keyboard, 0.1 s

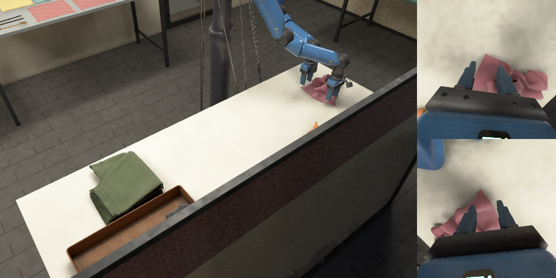R 677 1188 1579, 1 100 1, -78 2 -62, 46. L 563 1188 1729, 1 100 1, 79 -2 62, 47. Base. Camera 1246, 0 69 72, 100 0 0

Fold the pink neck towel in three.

R> f10 L> f11 s1
